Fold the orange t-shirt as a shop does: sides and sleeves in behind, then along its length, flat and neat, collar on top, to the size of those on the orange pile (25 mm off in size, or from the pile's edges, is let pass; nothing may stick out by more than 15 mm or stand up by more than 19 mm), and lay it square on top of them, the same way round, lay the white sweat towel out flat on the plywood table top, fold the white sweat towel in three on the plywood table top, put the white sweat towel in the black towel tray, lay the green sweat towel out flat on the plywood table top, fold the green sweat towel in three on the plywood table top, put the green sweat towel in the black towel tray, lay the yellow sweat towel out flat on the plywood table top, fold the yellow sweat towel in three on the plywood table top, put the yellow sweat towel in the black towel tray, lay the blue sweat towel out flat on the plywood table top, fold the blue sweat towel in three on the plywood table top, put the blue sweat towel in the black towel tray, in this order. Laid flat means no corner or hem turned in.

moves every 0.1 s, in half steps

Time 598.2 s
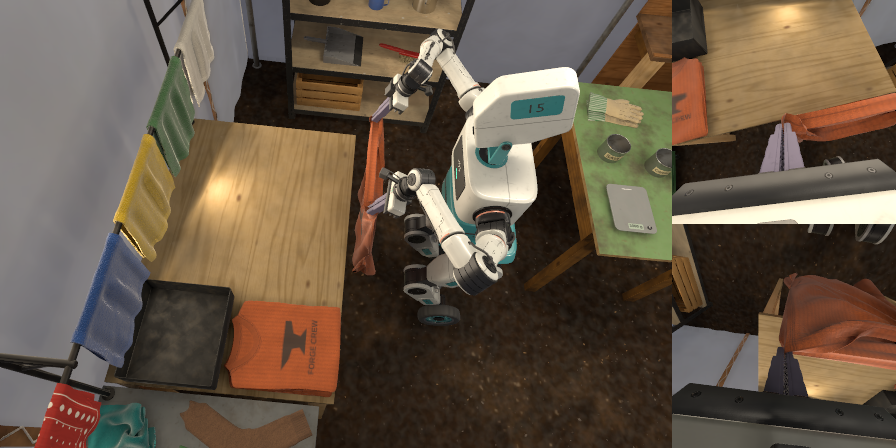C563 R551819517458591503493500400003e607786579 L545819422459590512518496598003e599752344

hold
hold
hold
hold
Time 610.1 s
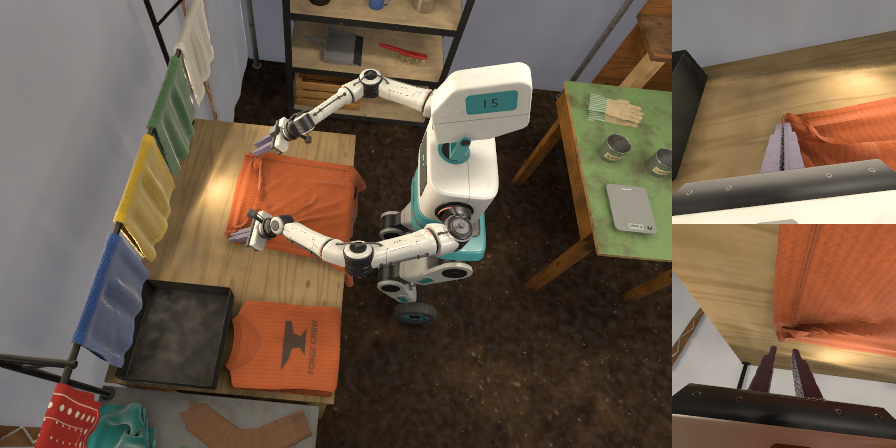C563 R440862509429570506491500400028e547809550 L426871417429569512515499599003e533797370

R516500498 L518502497 B509500500
R521500498 L521502498 B511500500
R525502498 L523502497 B512500500
R525500498 L525502497 B514500500
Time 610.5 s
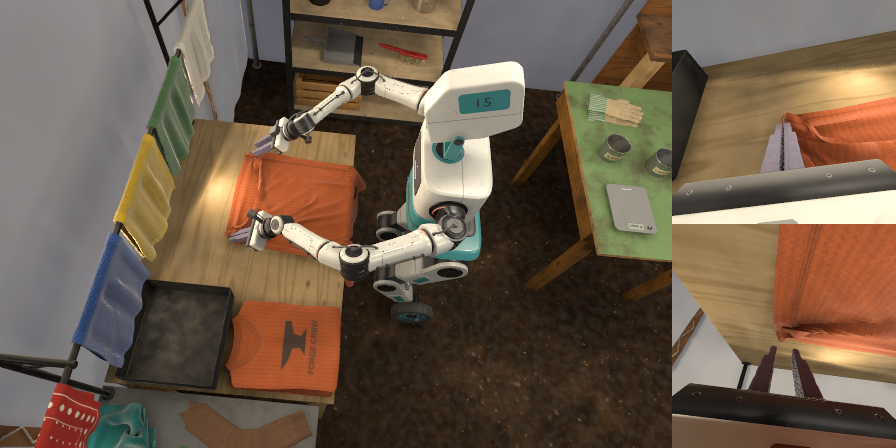C563 R440861509429570506491500400028e544809554 L426871417429569512515499599003e529796366

R527500498 L527502498 B515500500
R529500497 L529502497 B516500500
R531502496 L530500499 B516500500
R530502499e511494517 L529500497e511492480 B515500500
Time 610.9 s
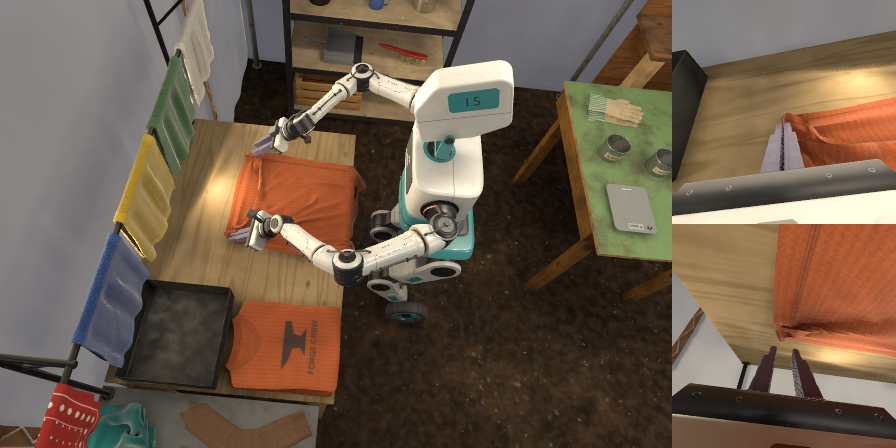C563 R439861509429570506491500400028e540810558 L426871417429569511515499599003e525795362

R529502497 L529502497e508492484 B515500500
R527500498 L527502498e507494486 B515500500
R525500498 L525502498 B514500500
R525502498 L523502497 B513500500
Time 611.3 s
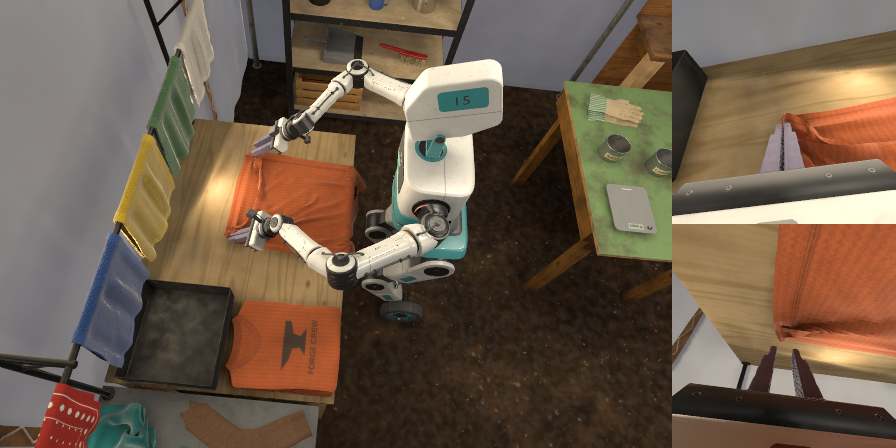C563 R439862509429570506491500400028e535809562 L426871417429569511515499599003e521794359

R523498497 L521500498 B511500500
R516500498 L516500498 B509500500
R514500498 L514500498 B508500500
R511500500 L511502500 B506500500
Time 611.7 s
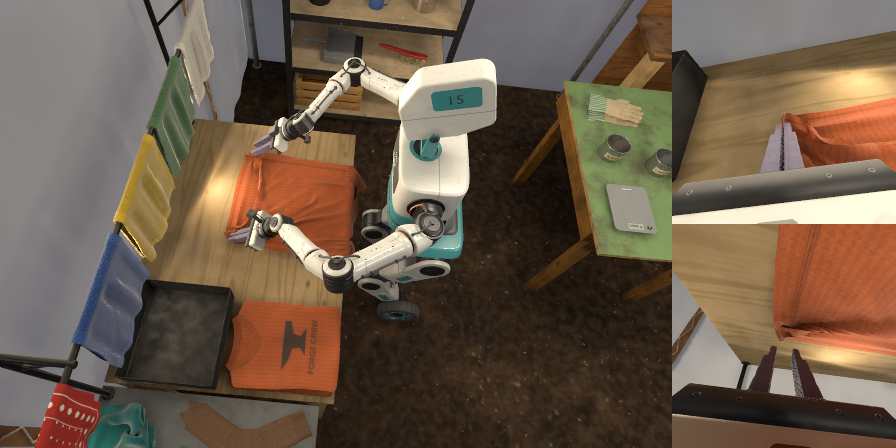C563 R439861509429570506491500400028e533809564 L426871417429569512515499599003e518794356

R506500500 L504502500 B504500500
hold
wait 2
L500500500
R497498497499500492500
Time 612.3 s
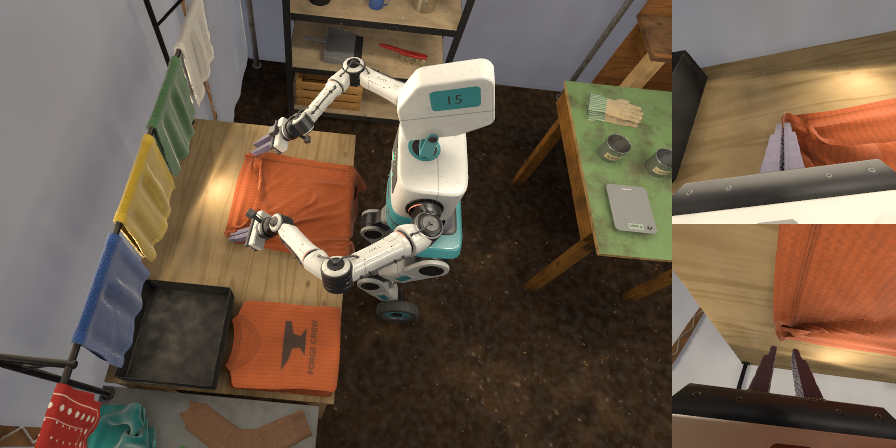C563 R439861509429570506491500400028e532809564 L426871417429569511515499599003e517794356

R495498493499500481500
R494496491498500475500
R494496490497498471500
R492492490498498468500
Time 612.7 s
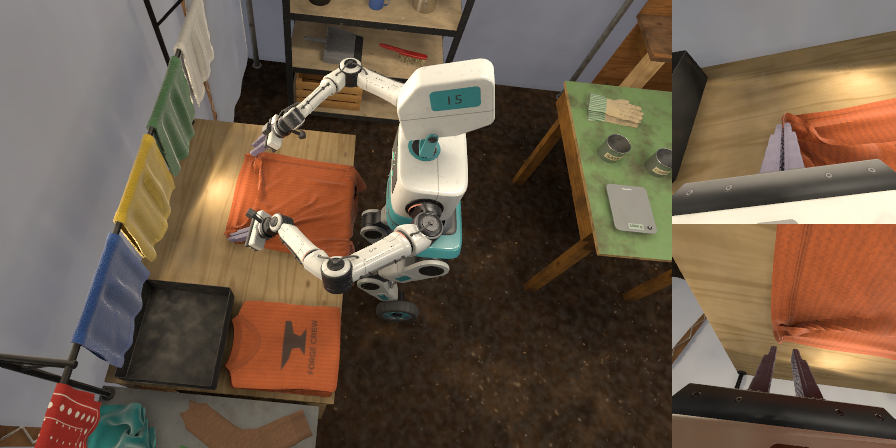C563 R438860507442581505491500400028e528806559 L426871417429569511515499599003e517794356

R492494490497500467500
R493494488498500468500
R494494490497498471500
R494494491498498473500
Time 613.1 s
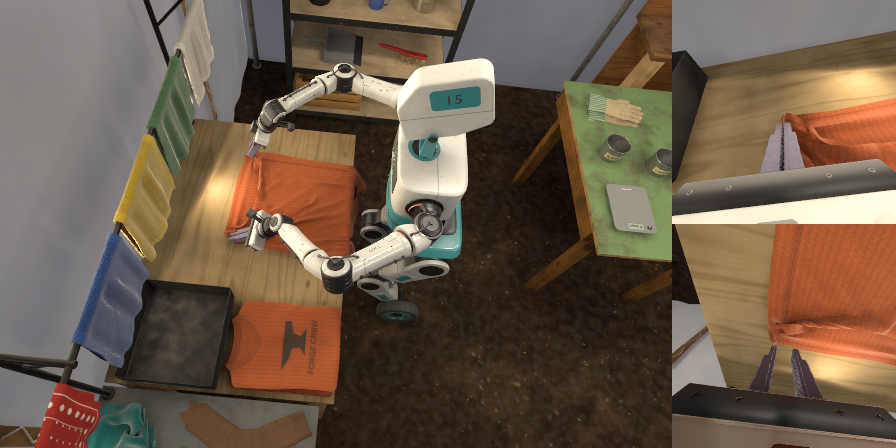C563 R436859505463593503492500400028e521802548 L426871417429569511515499599003e517794356

R495496493498500479500
R496500495500500489500
R498500501
hold
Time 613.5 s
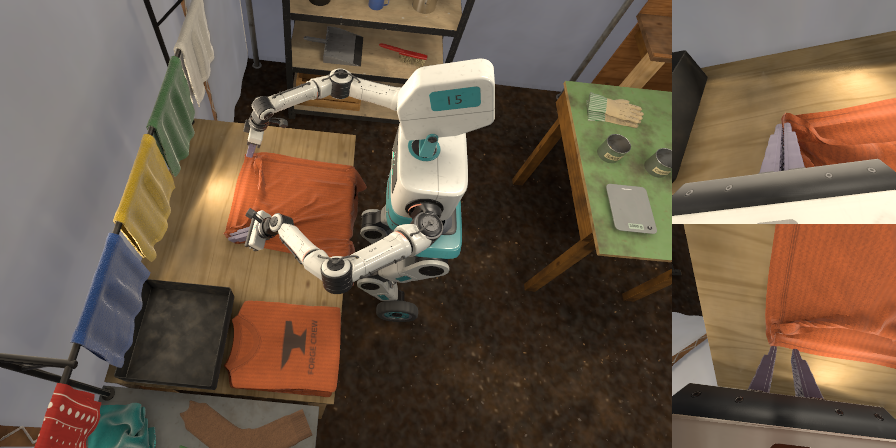C563 R436859504473596502493500400028e518801540 L426871417429569511515499599003e517794356

R499500503500502500500
R498500501
R499500498500500500500
hold
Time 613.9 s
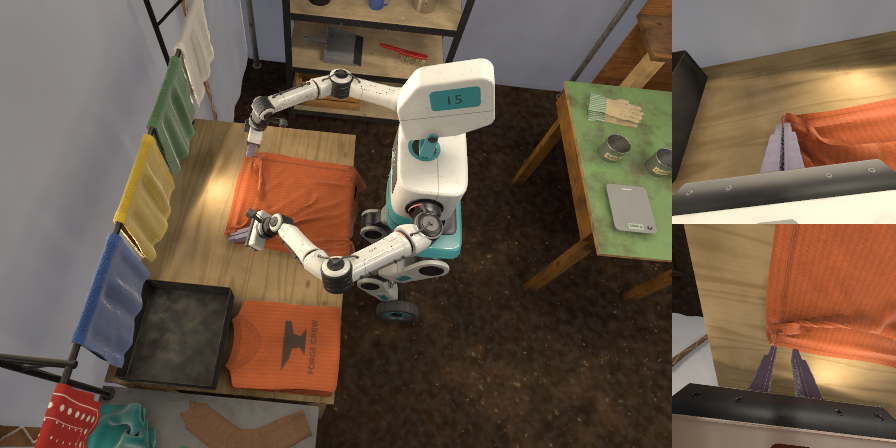C563 R435859504473596502492500400028e518801540 L426871417429569511515499599003e517794356

R500500500
R501500502500496500500
R501500502502488499500
R501500502504482499500
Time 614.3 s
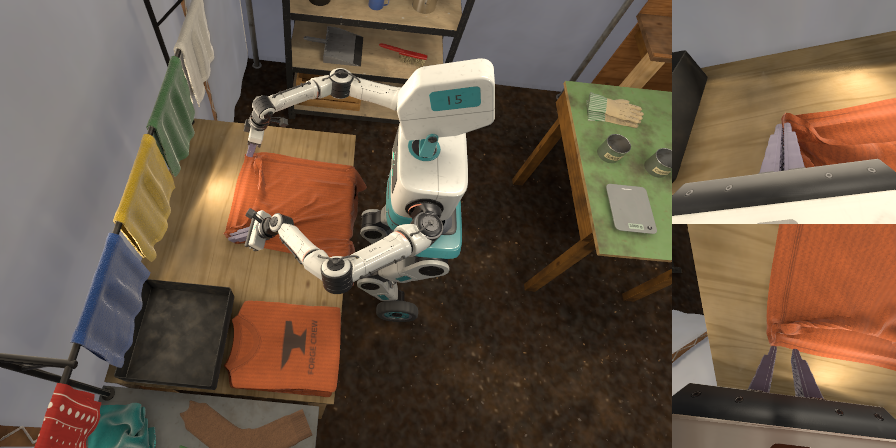C563 R436858504473596502497501400028e519801541 L426871417429569511515499599003e517794356

R503502501506480498500
R503502501506478498500
R503502501506474498500
R503502503506472498503e500494506
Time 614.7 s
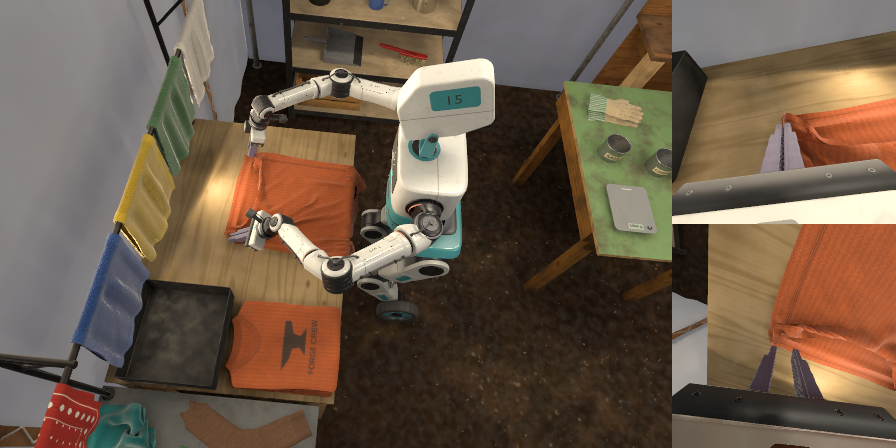C563 R436859504474597501514505401028e519801541 L426871417429569511515499599003e517794356

R503502503506472498500
R503502503506470498500
R504504500507468497500
R505504502507466497500
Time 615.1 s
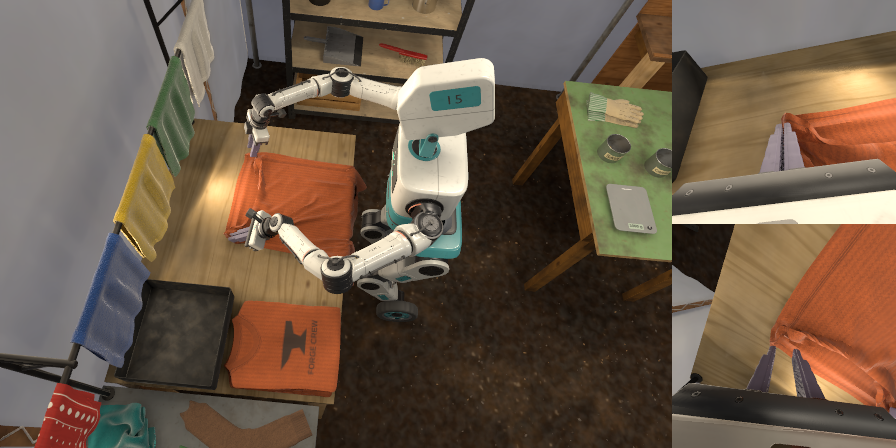C563 R437859505476597500536509407031e519800542 L426871417429569511515499599003e517793356

R504504500507466497500
R503506503507466497500
R504506500507464497500
R504506500507464497500
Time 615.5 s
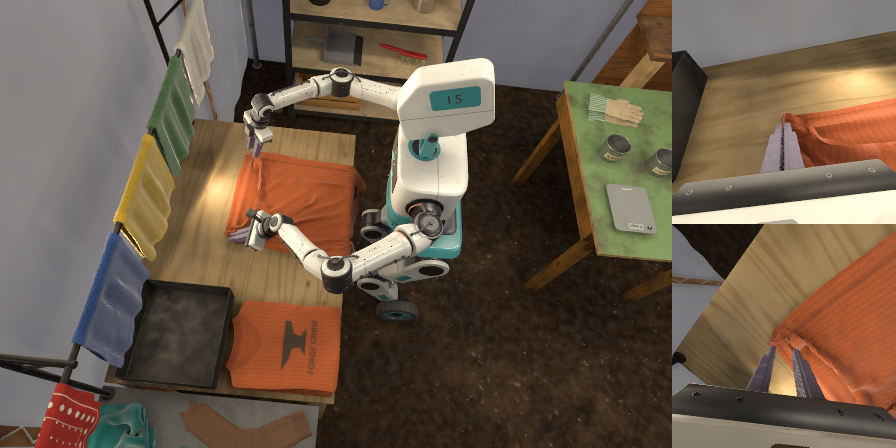C563 R438860505478598499559513421031e519801541 L426871417429569511515499599003e517793356

R504508500508464499500
R504508500508464499503
R505508502509466496500
R504510500509466496500e498494494
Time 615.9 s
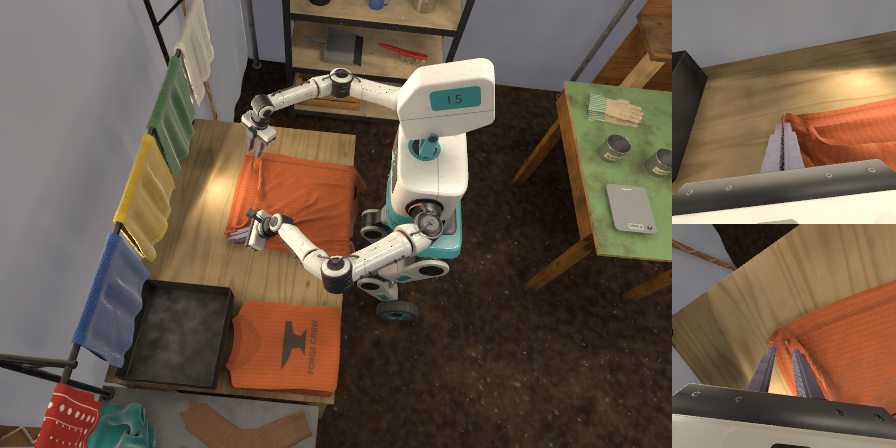C563 R439862505480598499579516440034e519801541 L426871417429569511515499599003e517793356

R504510499507466497500
R503510501506468498500
R504512500506470498500
R504516500506470498500
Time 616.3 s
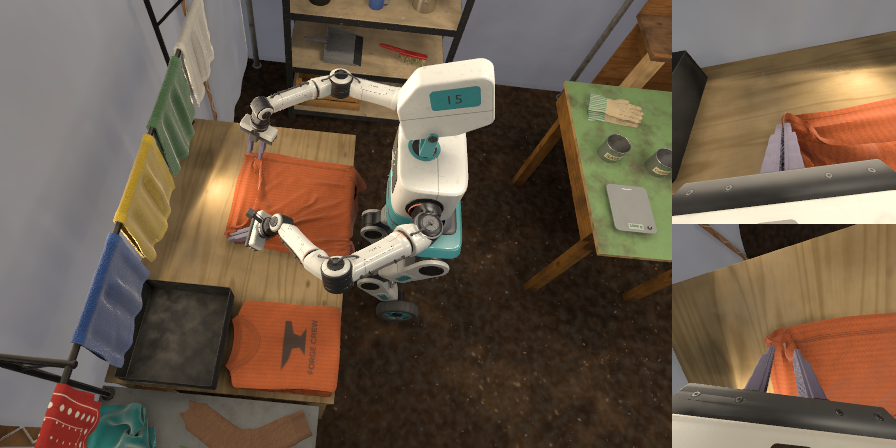C563 R440864505482598500591517462034e519801541 L426871417429569511515499599003e517793356

R504522500507472497500
R503528501506474498500
R502532499506476498500
R502530499504478499500
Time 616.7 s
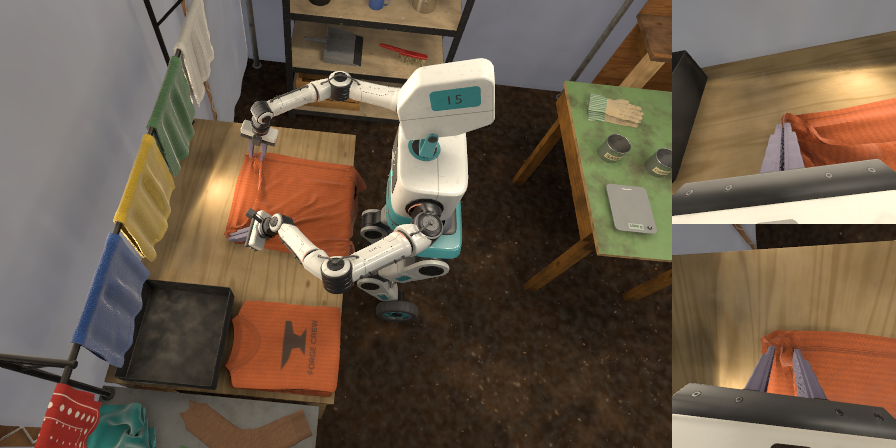C563 R441870505484599501597516482034e518804540 L426871417429569511515499599003e517793356

R504528499504480499500
R503522501504486499500
hold
hold
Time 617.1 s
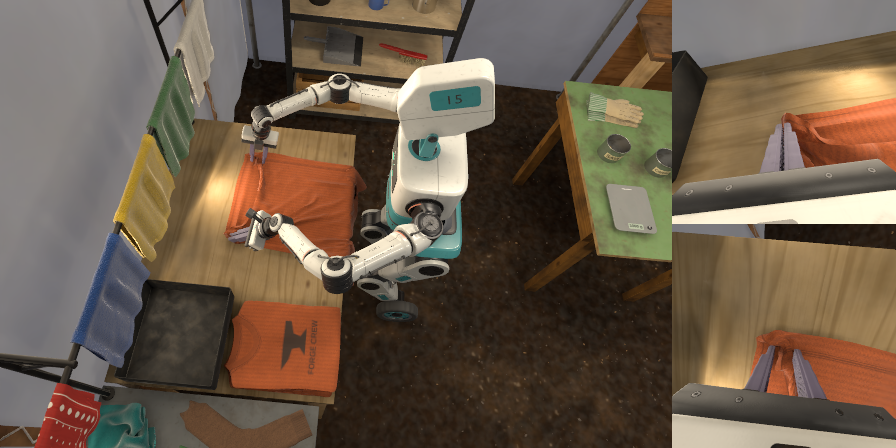C563 R441874505485599501599515493034e518806539 L426871417429569511515499599003e517793356

hold
R500500500500500500493
hold
hold
hold
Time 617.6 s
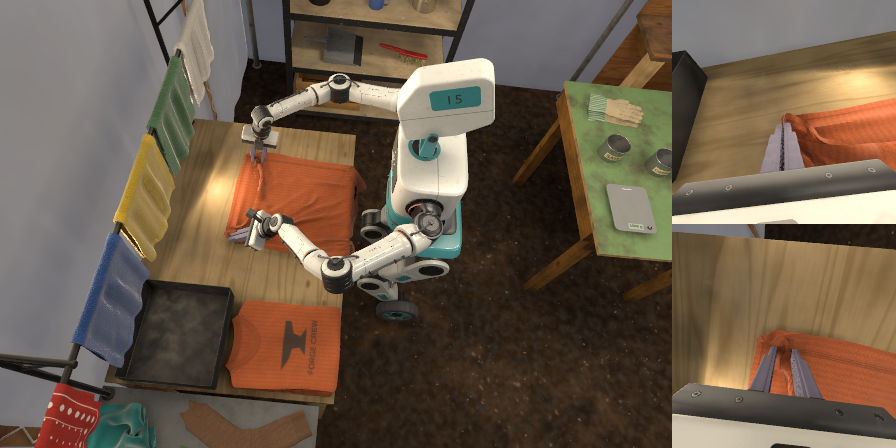C563 R441874505485599501599515493027e518806539 L426871417429569511515499599003e517793356

R500502500500500500493
hold
R502500499
R502500499500500500493
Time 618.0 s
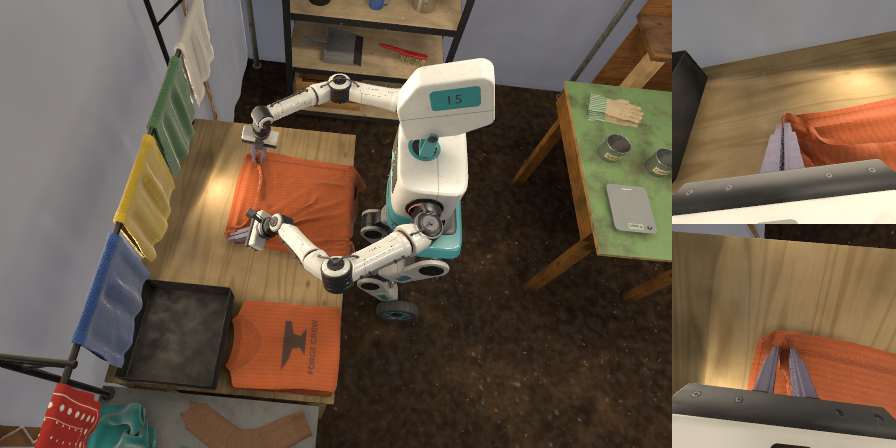C563 R441874505485599501599515493020e518806539 L426871417429569511515499599003e517793356

hold
R500500500
hold
R500500500500500500495
hold
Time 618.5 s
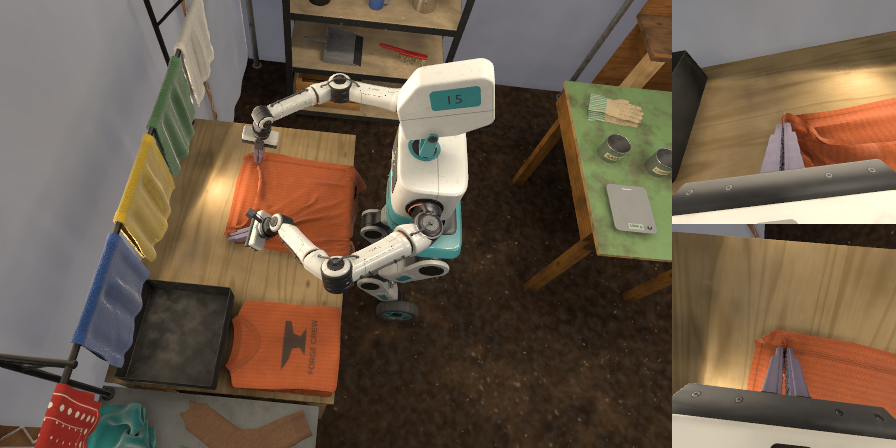C563 R442874505485599501599515493006e518806539 L426871417429569511515499599003e517793356

R502500499
hold
hold
R499502503500500500495
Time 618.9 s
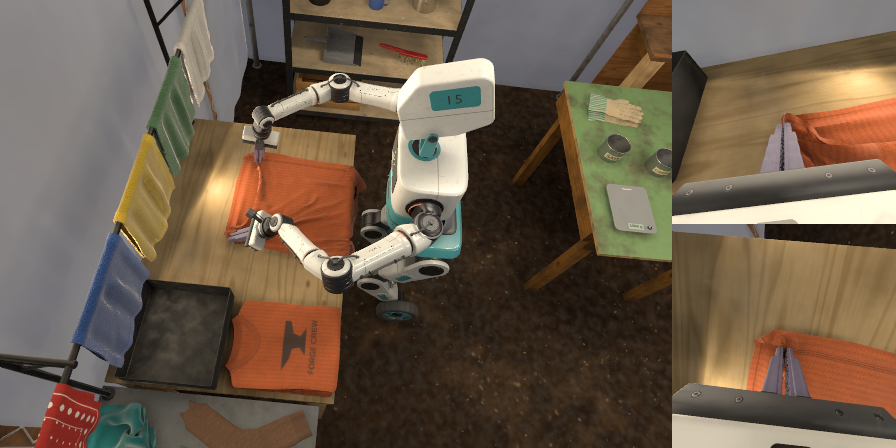C563 R442874505485599501599516493006e518806540 L426871417429569511515499599003e517793356

hold
R500502500
hold
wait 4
R499488503501504502500
